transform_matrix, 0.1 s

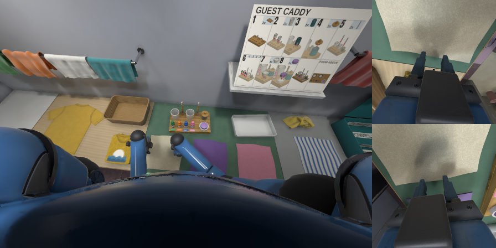R 327 67 52, 0 0 -100, 100 -4 0, 43. L 328 281 57, 0 0 -100, -100 2 0, 41. Base. Camera 95 5 901, 47 3 -88, 7 -100 0
right matrix: 0.035 0.999 0.001 0.327 0.999 -0.035 -0.004 0.067 -0.003 0.002 -1.000 0.052; gripper: 0.043
left matrix: -0.024 -1.000 -0.003 0.328 -1.000 0.024 0.004 0.281 -0.004 0.003 -1.000 0.057; gripper: 0.041
base: 0.000 0.000 0.000

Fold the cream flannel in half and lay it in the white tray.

right matrix: 0.023 1.000 0.000 0.325 1.000 -0.023 0.001 0.069 0.001 0.000 -1.000 0.034
left matrix: -0.025 -1.000 0.002 0.328 -1.000 0.025 0.004 0.281 -0.004 -0.002 -1.000 0.035
